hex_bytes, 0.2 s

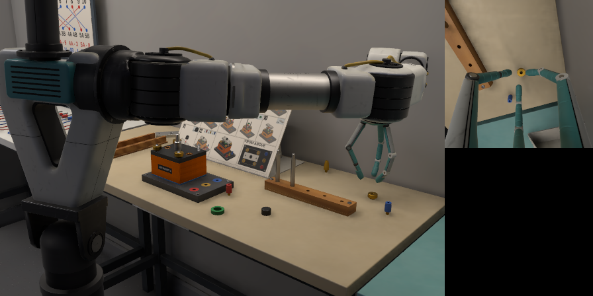R 386 466 1202, -1 100 0, 100 1 -5, 37, tips 0 -25 199, 22 12 199, -22 12 199. Base. Camera 532, 0 31 95, 100 1 0

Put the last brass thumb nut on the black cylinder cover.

7FD81784F800800800CA0800800800800800800800800800800800800
